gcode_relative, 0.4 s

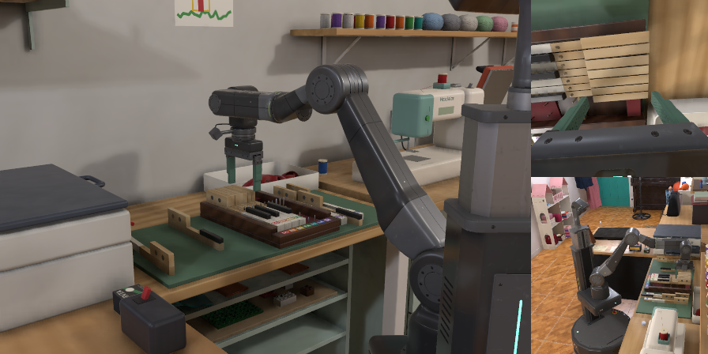R 561 407 96, 0 0 -100, 76 65 0, 99. Base. Camera -905 351 469, 97 0 -24, 0 -100 0

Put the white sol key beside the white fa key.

G91 G1 X-79.9 Y33.1 Z11.7 A0.0 B0.0 C-0.8 S103.1
